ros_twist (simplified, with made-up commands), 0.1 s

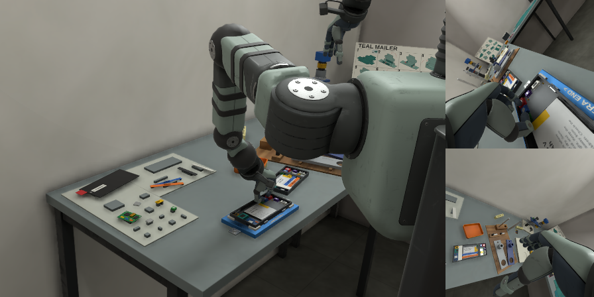R 562 12 402, 0 0 -100, 100 0 0, 81, tips 13 -10 103, 18 89 104, 3 90 105, -11 90 102. L 522 160 19, 10 -5 -99, -73 67 -11, 8, tips 14 -24 91, 15 -53 92, 6 -37 56, -8 -35 50. Base. Camera -569 402 618, 92 -10 -38, -9 -99 5

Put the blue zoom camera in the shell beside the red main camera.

right_twist: {linear: {x: 0.000, y: 0.000, z: 0.000}, angular: {x: 0.00, y: 0.00, z: 0.00}}
right_gripper: {position: 0.081}
right_thumb: {thumb_x: 0.000, thumb_y: 0.000, thumb_z: 0.000}
right_index: {index_x: 0.000, index_y: 0.000, index_z: 0.000}
right_middle: {middle_x: 0.000, middle_y: 0.000, middle_z: 0.000}
right_ring: {ring_x: 0.000, ring_y: 0.000, ring_z: 0.000}
left_twist: {linear: {x: 0.003, y: -0.001, z: 0.026}, angular: {x: 0.00, y: 0.00, z: 0.00}}
left_gripper: {position: 0.008}
left_thumb: {thumb_x: 0.000, thumb_y: 0.000, thumb_z: 0.000}
left_index: {index_x: 0.000, index_y: 0.000, index_z: 0.000}
left_middle: {middle_x: 0.000, middle_y: 0.000, middle_z: 0.013}
left_ring: {ring_x: 0.000, ring_y: 0.000, ring_z: 0.011}
cmd_vel: {linear: {x: 0.000, y: 0.000}, angular: {z: 0.00}}
